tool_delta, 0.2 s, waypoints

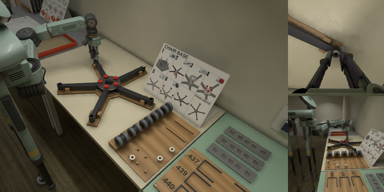R -286 751 1244, 1 100 1, -80 0 60, 22. Base. Camera 828, 4 66 75, 100 -6 0

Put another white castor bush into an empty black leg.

R500500501500500500498
